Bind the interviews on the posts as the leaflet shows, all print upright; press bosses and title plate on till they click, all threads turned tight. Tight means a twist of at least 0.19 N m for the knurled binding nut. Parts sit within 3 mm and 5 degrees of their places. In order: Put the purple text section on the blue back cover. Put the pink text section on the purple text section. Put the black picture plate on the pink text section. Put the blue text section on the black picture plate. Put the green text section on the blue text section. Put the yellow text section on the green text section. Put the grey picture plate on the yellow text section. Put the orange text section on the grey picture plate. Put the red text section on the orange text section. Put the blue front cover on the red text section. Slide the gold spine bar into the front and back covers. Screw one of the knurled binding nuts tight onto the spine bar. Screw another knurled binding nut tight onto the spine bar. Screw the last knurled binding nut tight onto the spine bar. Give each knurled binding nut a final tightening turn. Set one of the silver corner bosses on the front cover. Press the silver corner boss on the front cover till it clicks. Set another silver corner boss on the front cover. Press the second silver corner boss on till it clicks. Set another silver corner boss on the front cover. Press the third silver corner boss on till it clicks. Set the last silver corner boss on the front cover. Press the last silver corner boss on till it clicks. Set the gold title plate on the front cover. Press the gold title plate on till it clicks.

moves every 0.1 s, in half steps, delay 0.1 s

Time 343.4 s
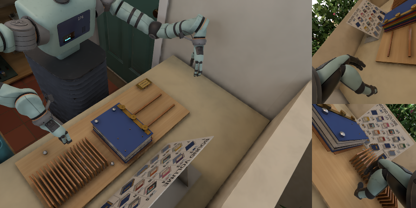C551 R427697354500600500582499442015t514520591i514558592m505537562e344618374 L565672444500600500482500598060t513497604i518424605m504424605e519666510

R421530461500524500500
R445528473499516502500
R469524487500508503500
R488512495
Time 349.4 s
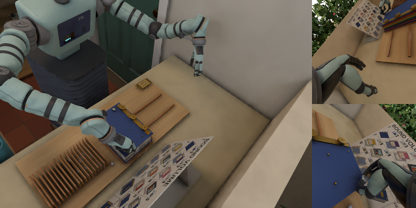C551 R491692343506600498597494475004t515527590i515550591m506537553e398625363 L565672444500600500482500598060t513497604i518424605m504424605e519666510

R499502504
R499504504
R497504503
R497502503
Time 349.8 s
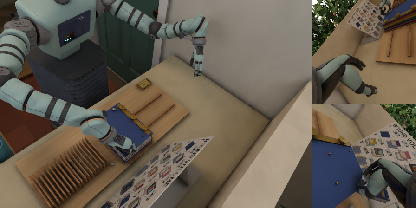C551 R491693344505600498597494475004t515527590i515550591m506537553e398625363 L565672444500600500482500598060t513497604i518424605m504424605e519666510

R497502503
hold
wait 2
Rt500502500i501497499
Rt500499500i500499500
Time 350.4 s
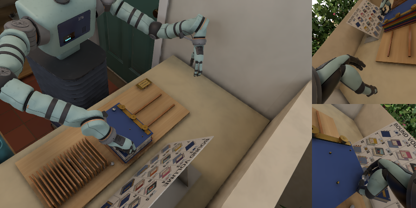C551 R491694344506600498597494475004t515527590i515550591m506537553e398626363 L565672444500600500482500598060t513497604i518424605m504424605e519666510

Ri500501500
Rt500498500i500502500
R499498502t500498500i500503500
Rt500497501i500503500
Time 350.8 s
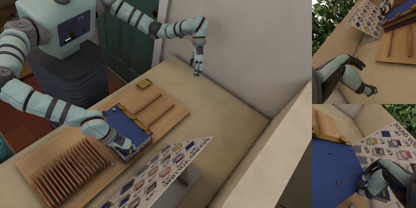C551 R491694344505600498597494475007t515525590i515552592m506537553e398626363 L565672444500600500482500598060t513497604i518424605m504424605e519666510

Rt499494501i499506500m500499503
Rt499493501m500499506
Rt499493501m500499506
Rt499494501m500500505
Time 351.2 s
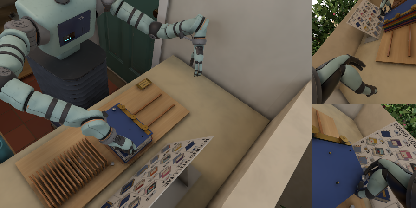C551 R491694344505600498597494475014t514520590i514557592m506536557e398626363 L565672444500600500482500598060t513497604i518424605m504424605e519666510

R499490502m500501504
R502476501
R510474500500500503500t500502500
R521486497504500508500t501504500
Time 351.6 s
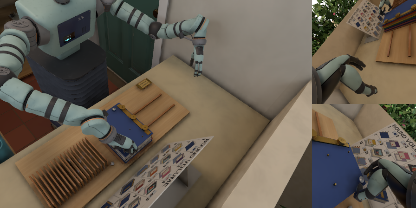C551 R492691343505600498597495475019t513516591i514558592m506537562e398625364 L565672444500600500482500598060t513497604i518424605m504424605e519666510

R522502495504500508500
R511510499m500500501
R502514501499500502500t500502500
R499520502t500502500
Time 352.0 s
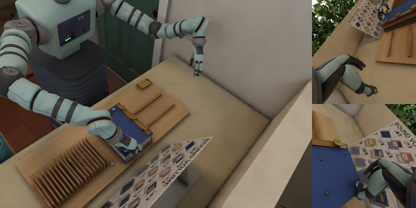C551 R495691343501600500597499475016t514519590i514558592m506537562e403627365 L565672444500600500482500598060t513497604i518424605m504424605e519666510

R500522500t501502501
hold
R503518500t501501502
hold
Rt501501503
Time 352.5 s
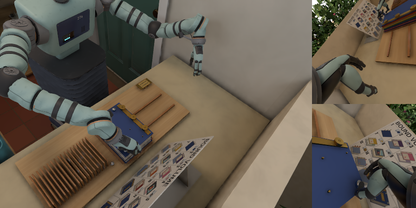C551 R495692343500600500597500475014t514521588i514558592m506537563e404628365 L565672444500600500482500598060t513497604i518424605m504424605e519666510

R503508500t501500503i500501500
R503492500t501500504e503490503
R493484496497510500500
R471482492492528504500t500500503
R449490489486542507500t500499501
